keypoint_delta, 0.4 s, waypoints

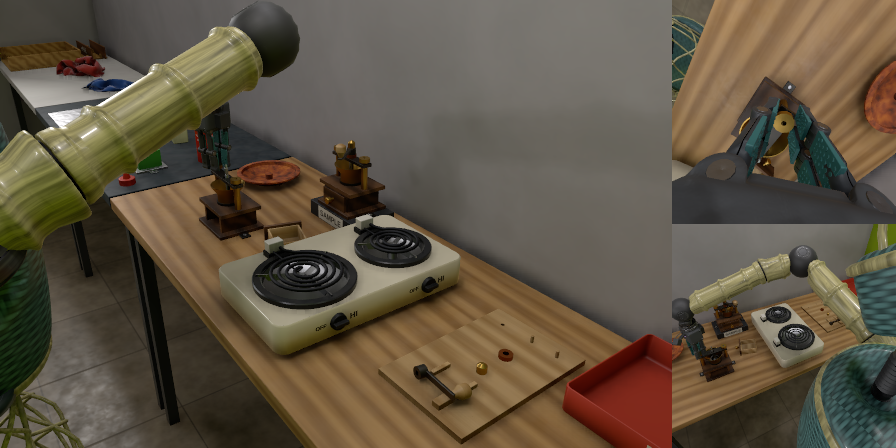R -305 509 1402, 0 100 1, 60 -1 80, 24. Base. Camera 667, 0 44 90, 100 1 0

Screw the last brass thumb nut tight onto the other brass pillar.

R499499500489501533515501467 B500500500
